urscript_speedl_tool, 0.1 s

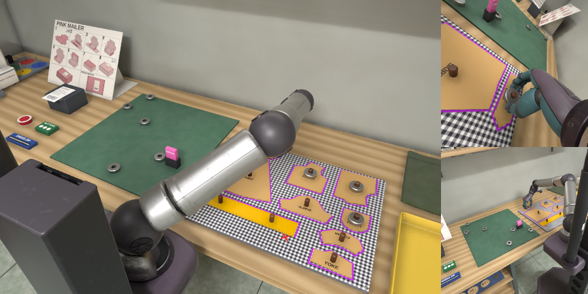R 131 716 914, 0 100 0, -88 0 48, 35, tips 16 21 124, 24 71 125, 6 71 125, -10 43 56, -22 42 51. Base. Camera 746, -1 61 79, 100 1 0

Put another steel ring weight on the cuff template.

speedl(in_tool([0.010, 0.010, -0.064, -0.01, 0.00, -0.04]), a=5)
rq_move(146)
set_thumb([-0.001, -0.022, 0.000])
set_index([0.001, 0.023, -0.001])
set_middle([0.000, 0.023, 0.000])
set_ring([0.000, 0.000, 0.000])
set_little([0.000, 0.000, 0.000])
set_base([0.000, 0.000, 0.00])
